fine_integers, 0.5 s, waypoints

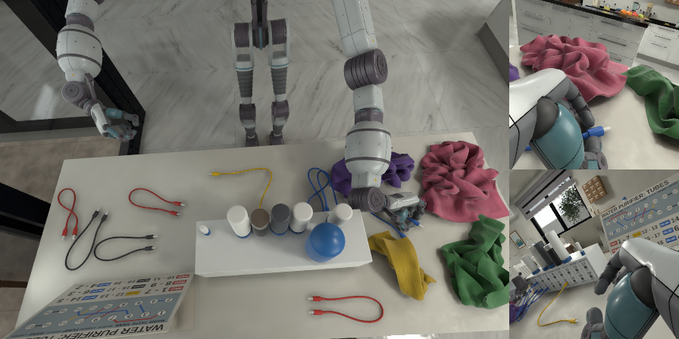R 473 -482 183, 9 90 -43, 98 -1 17, 11, tips 24 36 133, 26 81 135, 9 54 93. L 844 482 2, 51 47 -72, 62 -78 -7, 8, tips 25 -38 133, 26 -78 136, 8 -54 93. Base. Camera 1049 -53 970, -43 -2 -90, 6 100 -5
47295,-48198,18270,-14930,-16454,-11249,1111,2389,3596,13339,2576,8106,13550,892,5387,9256,84368,48187,156,-25199,-8324,-9832,777,2508,-3789,13288,2613,-7799,13555,816,-5413,9327,0,0,0

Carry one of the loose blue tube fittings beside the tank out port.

47431,-48180,18171,-14940,-16443,-11230,1108,2348,3611,13341,2555,8150,13521,893,5431,9215,84320,48177,-592,-25201,-8285,-9751,0,2352,-4251,13361,2696,-6857,13569,878,-5374,9282,-2,2,2
